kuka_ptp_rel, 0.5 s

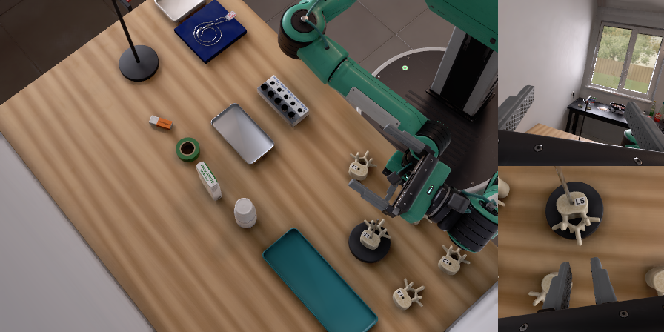R joints 91 3 -97 93 -115 82 90, 581 124 89, 41 2 -91, 6 -100 0, 24. L joints 68 10 -7 79 -76 69 -34, 700 91 531, 12 -96 24, -99 -12 3, 110. Torso joints 602. Camera 1147 270 1657, -25 -28 -93, -65 76 -6

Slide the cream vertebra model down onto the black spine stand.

R: PTP_REL {A1 2.13, A2 0.17, A3 0.46, A4 1.82, A5 1.81, A6 0.81, A7 1.13}
L: PTP_REL {A1 0.25, A2 -0.01, A3 -0.03, A4 -0.14, A5 -0.02, A6 0.00, A7 0.11}
SET_torso({t1 -2.0})
